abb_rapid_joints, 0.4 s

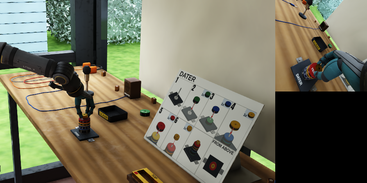R joints 57 15 12 93 31 52 -66, 443 -273 885, -1 -1 -100, 100 9 -1, 19, tips 12 24 104, 20 56 105, 5 55 105. Torso joints 370. Base. Camera -382 -1380 1459, 67 67 -33, 71 -70 4
MoveAbsJ [56.5,15.1,12.2,92.7,30.8,51.9,-65.5], vmax, fine, tool0;
g_MoveTo 18.7;
Set_thumb [12.4,24.5,103.7];
Set_index [19.7,56.3,105.0];
Set_middle [5.3,55.3,104.9];
Set_torso [369.8];
Set_base [0.0,0.0,0.0];

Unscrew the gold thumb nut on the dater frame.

MoveAbsJ [60.5,31.8,18.7,70.2,27.8,79.6,-93.7], vmax, fine, tool0;
g_MoveTo 3.9;
Set_thumb [13.8,34.4,101.0];
Set_index [19.0,50.0,103.4];
Set_middle [5.2,48.8,102.5];
